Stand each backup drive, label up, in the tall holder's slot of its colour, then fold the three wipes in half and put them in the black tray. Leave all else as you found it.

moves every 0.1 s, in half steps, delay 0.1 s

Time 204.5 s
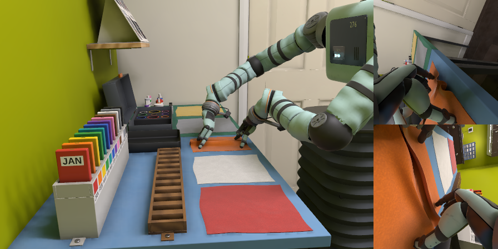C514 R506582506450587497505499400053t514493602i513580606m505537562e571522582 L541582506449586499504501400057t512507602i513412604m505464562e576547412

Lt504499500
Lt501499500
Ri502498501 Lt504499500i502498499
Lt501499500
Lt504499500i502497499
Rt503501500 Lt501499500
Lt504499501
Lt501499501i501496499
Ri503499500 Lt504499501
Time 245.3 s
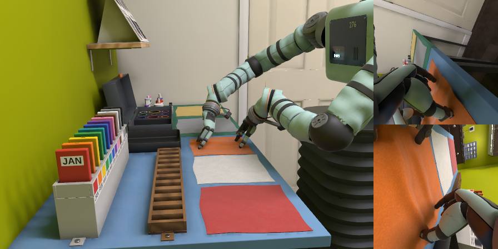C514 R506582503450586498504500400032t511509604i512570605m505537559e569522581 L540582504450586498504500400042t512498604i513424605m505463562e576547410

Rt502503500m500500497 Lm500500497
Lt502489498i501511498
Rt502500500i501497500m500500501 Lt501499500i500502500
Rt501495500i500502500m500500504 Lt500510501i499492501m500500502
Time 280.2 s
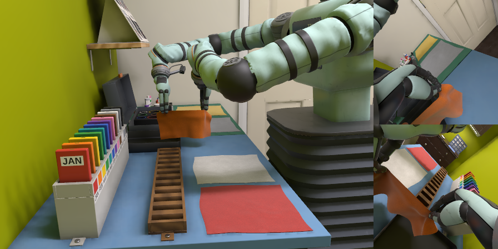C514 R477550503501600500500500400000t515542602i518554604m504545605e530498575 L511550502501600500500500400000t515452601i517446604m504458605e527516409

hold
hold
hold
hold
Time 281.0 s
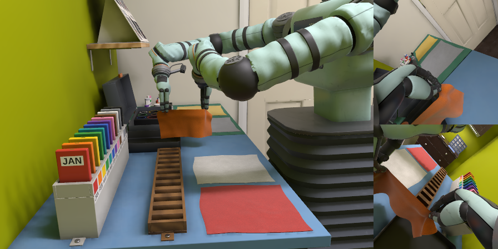C514 R478550503500600500500500400000t515542602i518554604m504545605e529498575 L512550502500600500500500400000t515452601i517446604m504458605e526516409

hold
hold
hold
hold
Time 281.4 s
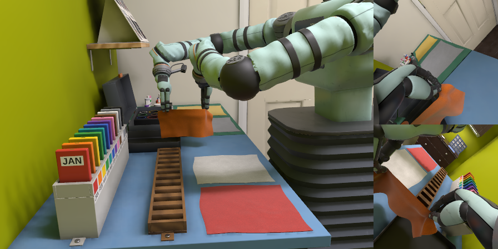C514 R478550503500600500500500400000t515542602i518554604m504545605e529498575 L512550502500600500500500400000t515452601i517446604m504458605e526516409

hold
hold
hold
hold
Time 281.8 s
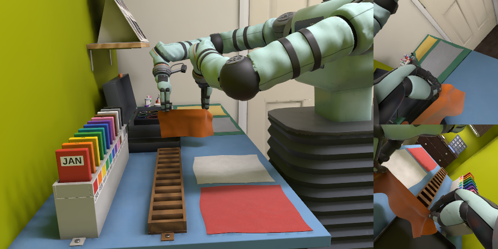C514 R478549503500600500500500400000t515542602i518554604m504545605e529498575 L512550502500600500500500400000t515452601i517446604m504458605e526516409

R495496494 L496494495
R487494491499500503500 L488492493499500503500
R481492489500498504500 L482494491501498506500
R479492488501498506500 L478494491501498506500
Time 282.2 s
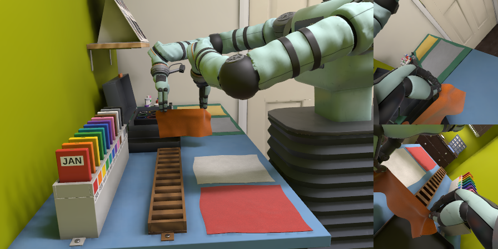C514 R476549502499600500500500400000t515542602i518554604m504545605e528498574 L510549502499600500500500400000t515452601i517446604m504458605e526515408

R472496489500498509500 L472496489500498509500
R467498487499498512500 L468496489499498512500
R460496486501498515500 L463498487500498513500
R456496484502498517500 L455498486501496515500
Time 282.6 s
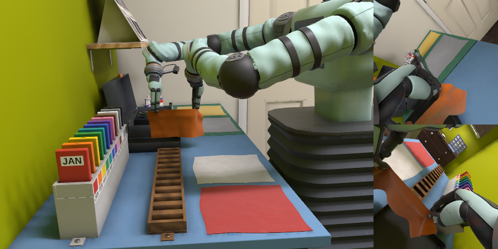C514 R469549499492600500502500400000t515542602i518554604m504545605e526499570 L503549500492600500501500400000t515452601i517446604m504458605e525514408

R452498483500498518500 L451496486500496518500
R450498484499498521500 L449496487499498521500
R451498486499498521500m500493497 L452498488499498521500
R455498486501498520500 L454498489499496521500
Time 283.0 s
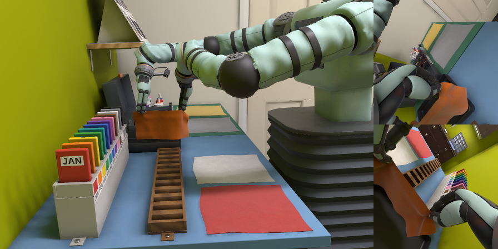C514 R457549496479598499504500400000t515542602i518554604m504545605e522501563 L491549497479598499503500400000t515452600i517446604m504458605e525514407

R461498488500498518500 L460498491500498518500t500490496m500506497
R466498490499500516500 L465498493501498515500
R470500493500500513500 L470502493500498513500i500508498
R475504494501500511500 L474506493499500512500t501491495i500509497
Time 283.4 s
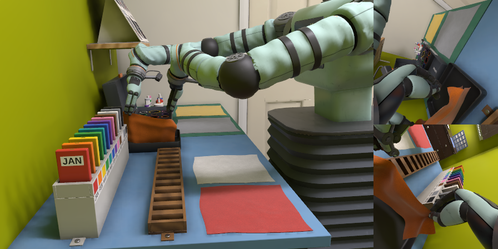C514 R447549494468595498505500400000t515542602i518554604m504544605e520503557 L482549496468595499505501400000t513451601i517445604m503462603e525514407

R482510495500500509500 L481510494499500507500t501491495
R489514496 L488514497500500504500
R497516499 L494516501500500504500t502494495
R500516504 L499516503
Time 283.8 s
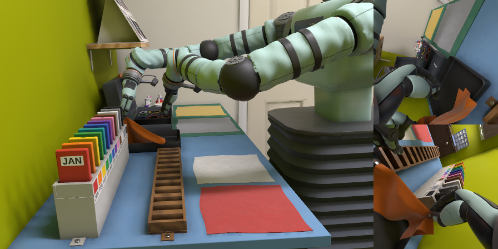C514 R443553494463593498505500400000t515542602i518554604m504544605e519505552 L477553495463593499505500400000t513450600i518445604m503462603e526516408

R502518508 L504518507
R503518510 L503518512t501500500i499504499m500499501
R503514512499500503500 L502516513t499508503i500498501m500496502
R503512516 L501512515t499509503
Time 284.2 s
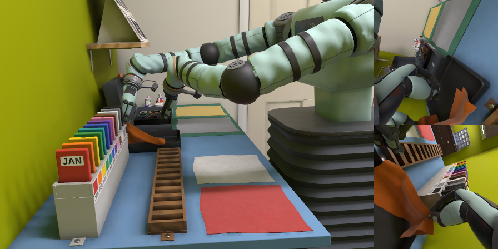C514 R443557496463593498505500400000t515542602i518554604m504544605e520508552 L477557497463593499505500400000t514452600i518445604m504463603e527518410

R503510521 L503510519t499507502
R502508523 L502510523i500499500
R502510523 L502508523
R502510521e501500502 L502508521
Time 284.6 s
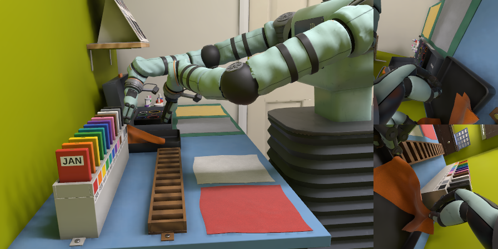C514 R443560501462593498505500400000t515542602i518554604m504544605e521510554 L477560502463593499505500400000t514457602i518444605m504461604e527519415

R503508519 L501508520t498507502i500501500m500498501
R502506517 L502508517i500504500
R502506517 L503508514t498506502
R503506514 L503506514i500504500
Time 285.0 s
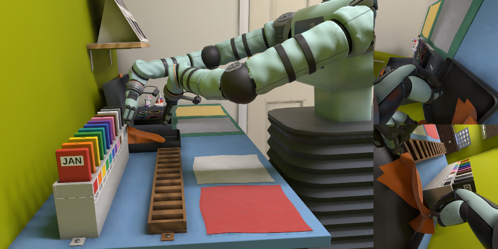C514 R442563505462593498505500400000t515542602i518554604m504544605e522510556 L477563507463593498505500400000t514460603i518445605m504460604e528520420

R503506514 L503506514i500504500m500498501
R503506514 L502504513i500504500
L502500508t498505501i500504500
L503498501i500504500
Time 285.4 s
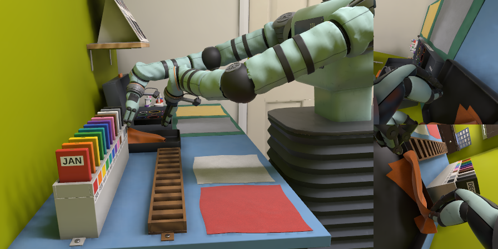C514 R442565509462593498505500400000t515542602i518554604m504544605e523511557 L476565510463593498505500400000t514461603i518450605m504460604e528520424

Li500505500
Lt499504501i500505500
R504496498 Lt499503501i500505500
Lt499498499i499502499m500501500
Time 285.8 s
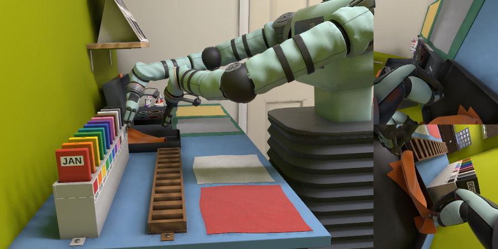C514 R442565508462593498505500400000t515542602i518554604m504544605e523511557 L476565510462593499505500400000t513466604i518455606m504459605e528520424

Lt501489496i499507497m500504499
Lt502481492i499511494m500506497
Lt502484494i499509496
Lt501491497i499505498m500502499
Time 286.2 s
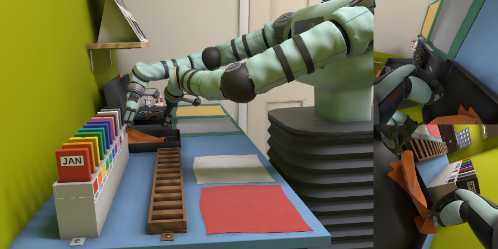C514 R442565509462593498505500400000t515542602i518554604m504544605e523511557 L476565510463593499505500400000t512462603i518458604m503460605e528520424

L503496496t500500499i499498499m500495500
L502496495498502501500t500516501i501485501m499481502
L500498491496502500500t500528501i501475501m500473502
L499498489496502500500t500528501i500476501m501476500
L498496487495504498500m501485499
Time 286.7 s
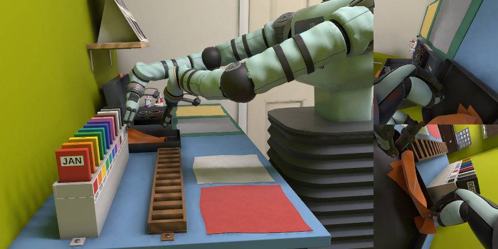C514 R442565509462593498505500400000t515542602i518554604m504544605e523511557 L476565509462593497504499400016t512474604i518445606m502445606e528520424

L498496483493506499500t500508500
L497496481491506500500t501502500
L497496479488506499500
L498496477488506499500
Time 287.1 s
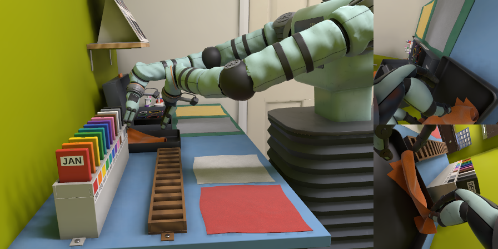C514 R442565509462593498505500400000t515542602i518554604m504544605e523511557 L475565506463593494500493400049t512492604i518430606m503430605e527518423

L498496477488506499500
L496498478487508500500
L496500478487508500500
L497502479488508499500
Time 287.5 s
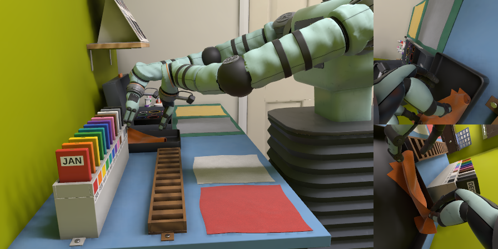C514 R442565509462593498505500400000t515542602i518554604m504544605e523511557 L474565501463592487495484401049t513491604i518429606m503430605e526516423

L497506481488506499500
L499512485488506499500
L501516488490506498500
L500518491
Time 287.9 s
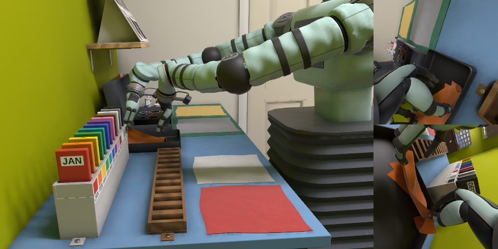C514 R442565509462593498505500400000t515542602i518554604m504544605e523511557 L473567497463591481489475404049t513491604i518429606m503430605e526515424

L502518495
L503516496
L503514496
L501510497
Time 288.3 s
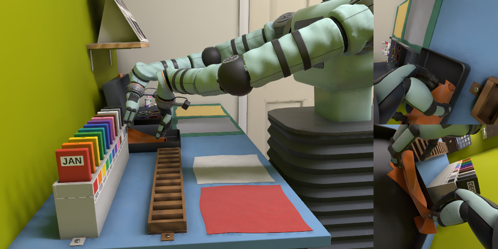C514 R442565509462593498505500400000t515542602i518554604m504544605e523511557 L472572496463591479488473404049t513491604i518429606m503430605e527516426

L501506497
L504504498
L504502498
hold
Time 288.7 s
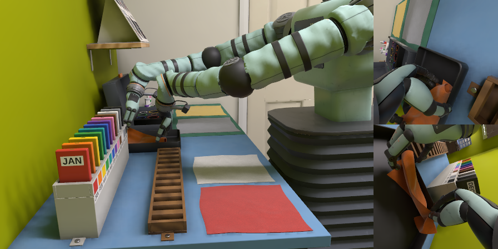C514 R442565509462593498505500400000t515542602i518554604m504544605e523511557 L472575496463591479488473404049t513491604i518429606m503430605e528517427

hold
L503498501t500497500i500502500m500502500
L503498505t500494500i500504500m500505500
L504496507i500504500
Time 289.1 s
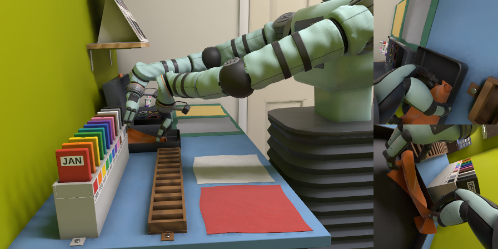C514 R442565509462593498505500400000t515542602i518554604m504544605e523511557 L472575497463591479488473404047t513490604i518430606m503431605e528517427

L504496507t500495500i500505500m500505500
L503498505t500496500i500505500m500505500
L502500504t500501500i500505500m500505500
L501502502i500506500m500505500
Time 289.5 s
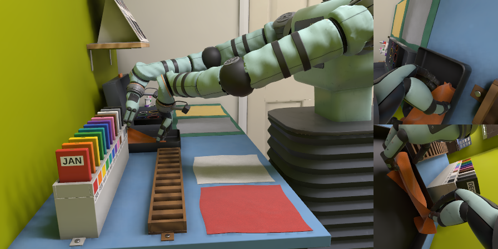C514 R442565508462593498505500400000t515542602i518554604m504544605e523511557 L472575498463590479488473405039t513488605i518436606m503437605e528517429

L502502499i500506500m500505500
L502502499t500499500i500506500m500505500
Li500506500m500505500
L503502496i500506500m500505500
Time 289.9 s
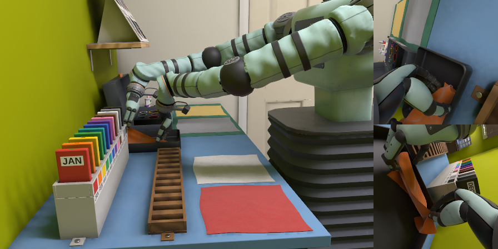C514 R442565509462593498505500400000t515542602i518554604m504544605e523511557 L472576499463590479488473405035t512491604i518443606m503443605e528517430

Lt501498500i500506500m500505500
Lt501498500i500507500m500505500
Li500507500m500505500
Li500507499m500505500
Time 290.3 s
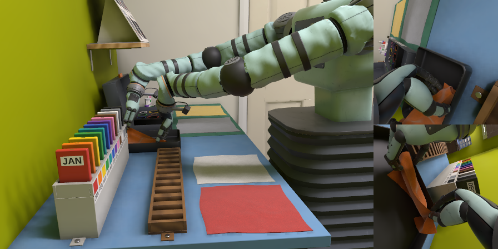C514 R442565509462593498505500400000t515542602i518554604m504544605e523511557 L472576499463590479488473405029t512491604i518450606m503449605e528517430

Li500507499m500505500
Li500506499m500506500
Li500505499m500506499
Li500504499m500506500
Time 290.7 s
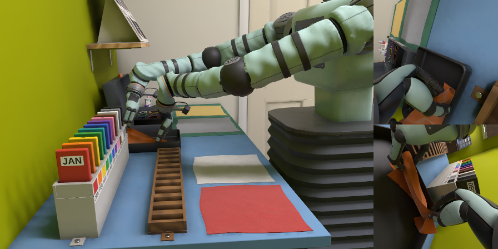C514 R442565509462593498505500400000t515542602i518554604m504544605e523511557 L472576499463590479488473405022t512491604i518458605m503455606e528517430

Li500503499m500505500
Lt501494500i500499501m500500499
Lt502487499i499502499m500501498
Li499503499m500501499
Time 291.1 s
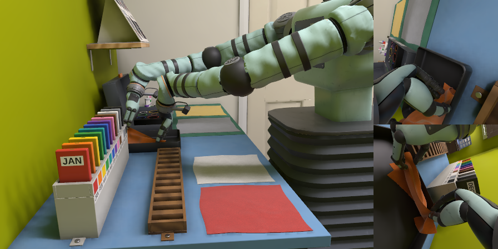C514 R442565509462593498505500400000t515542602i518554604m504544605e523511557 L472576499463590479488473405018t512490604i518460605m503460605e528517430

Lt502487499m500502500
Li500501500m500502500
Lt502487499m500502500
Li500501500
Li500501500m500502500
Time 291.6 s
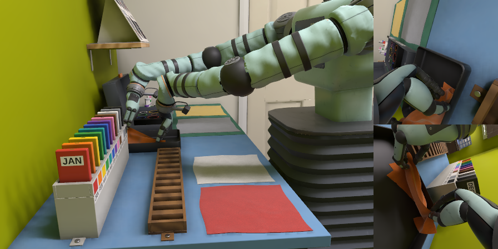C514 R442565508462593498505500400000t515542602i518554604m504544605e523511557 L472576498463590478488472405012t512488604i517464603m503462604e528517430

Lt502487499
Lt502486499i500502500m500502500
hold
Lt502485499
Lt502485498
L502500504
Lt502485498
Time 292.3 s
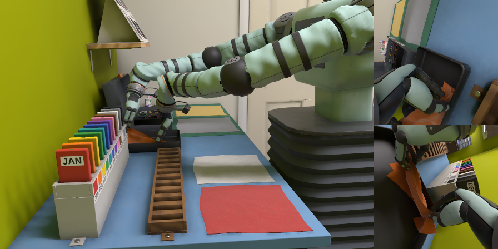C514 R442565508462593498505500400000t515542602i518554604m504544605e523511556 L472575498463590478488472405008t512487605i517468602m503464604e528517430

L502498504
L503496505
hold
L504498505t501489498
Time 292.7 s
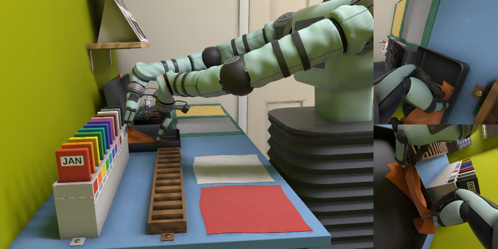C514 R442565508462593498505500400000t515542602i518554604m504544605e523511557 L472575499463590479488472405004t512483605i517468602m503464604e528517431

L505498506
L504496507
L504494507
L503494505
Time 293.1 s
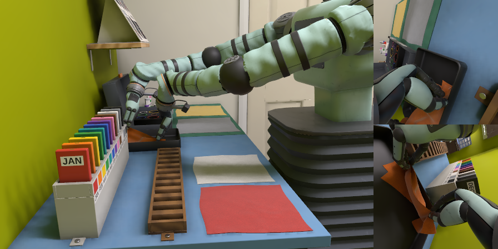C514 R442565508462593498505500400000t515542602i518554604m504544605e523511557 L472575500463590479488473405001t512479604i517467602m503464604e528516432

L504492507
L504490507t501492498
L503488505t501491498i500501499m500501499
L503488505t501491498
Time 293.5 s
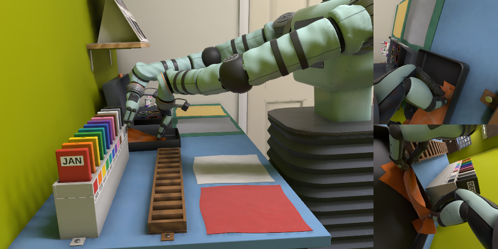C514 R442565509462593498505500400000t515542602i518554604m504544605e523511557 L472574502463591479488473404000t512478604i517466602m503464604e528515434

L503488505
L502488504e498486510
L502488504e495482509
L503488501e496488506
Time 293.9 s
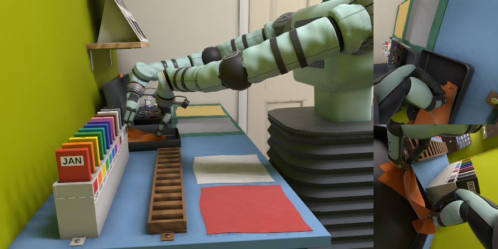C514 R442565509462593498505500400000t515542602i518554604m504544605e523511557 L472572504463591479488473405000t513476604i518465603m503465604e528513435

hold
L504496498
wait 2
R504494498 L504494498
R503492496 L504490498503498501500
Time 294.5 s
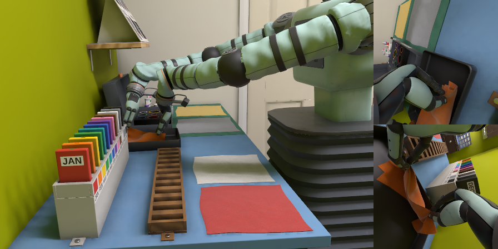C514 R442565509462593498505500400000t515542602i518554604m504544605e523511557 L472571504463591479488473404000t513476604i518464603m503465604e528512436

R503492496 L505488496
R505492496 L505488496503498501500
R504490494 L505486497505498502500
R504488494 L506484499507498501500
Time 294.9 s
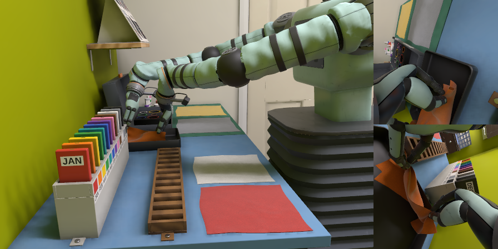C514 R442564508462593498505500400000t515542602i518554604m504544605e523511557 L472569504463591480489474404000t513476604i518464603m503465604e527512434

R504486494 L505482497507496501500
R504484494 L508480498507496501500
R505484491 L507476496507496501500
R505484491 L507474496509496500500
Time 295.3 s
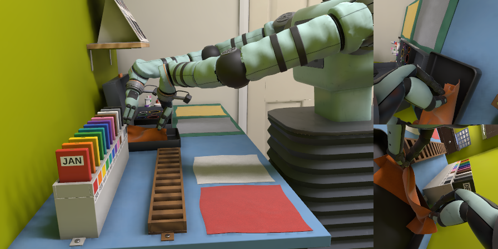C514 R442562507462593498505500400000t515542602i518554604m504544605e522510557 L473566505462591484492479402000t513476604i518464603m503465604e526512430

R503482492 L508474498510496502500
R504480489 L508474498510494502500
R504480489 L507474496510494502500
R505482491 L508474498510494502500
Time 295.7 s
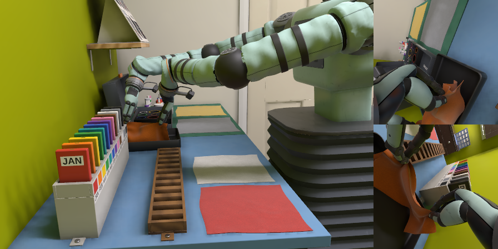C514 R442559505462593498505500400000t515542602i518554604m504544605e522508557 L474561505462592489496486401000t513476604i518464603m503465604e525512425

R505482491 L506474499510494502500
R503482492 L506474499508496503500
R503484492 L507476496508496503500
R503484492 L507478496507496501500
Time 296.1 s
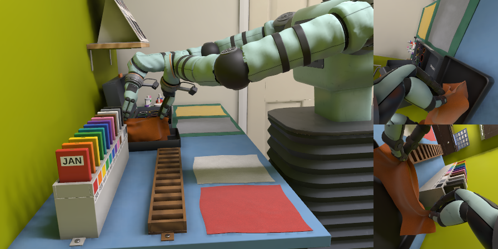C514 R443556504462593498505500400000t515542602i518554604m504544605e521507557 L474557505461592493500492400000t512476604i518464603m503465604e524511420

R504486494 L506482499507496501500
R505488496 L504484498505496502500
R505490496 L504486498505498502500
R503490496 L504488498
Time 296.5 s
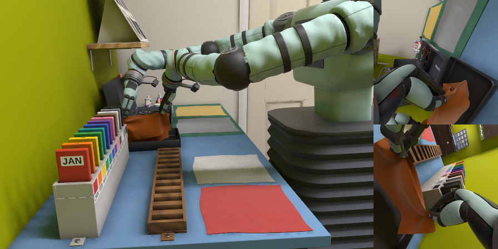C514 R443553503462593498505500400000t515542602i518554604m504544604e521506557 L475552505460592497503498400000t512476604i518464603m503465604e524511418

R503492496 L505490497503498501500
R503492496 L505490497
L504494498
hold
